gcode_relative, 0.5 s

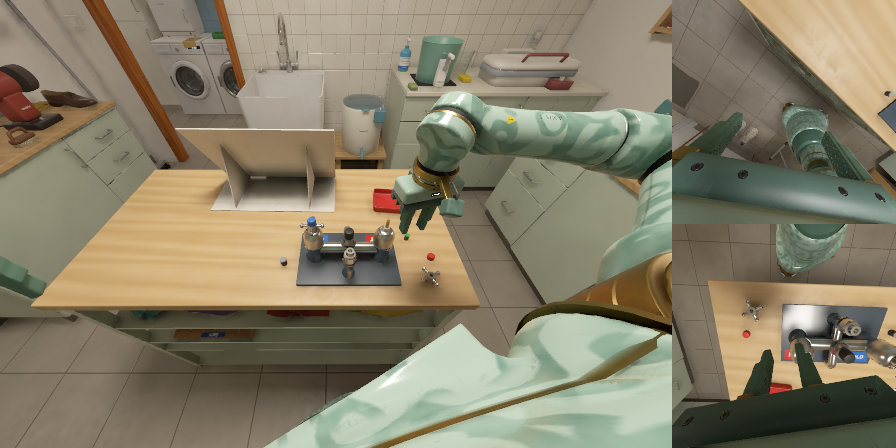R 336 -323 183, 0 0 -100, 20 98 0, 31. L 413 302 281, 0 0 -100, 0 -100 0, 110. Base. Head -27 48. Camera 130 -36 538, 59 -30 -75, -45 -89 0

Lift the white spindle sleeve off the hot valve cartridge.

T1 G91 G1 X49.8 Y14.8 Z-20.2 A0.3 B0.0 C-20.0 S27.2
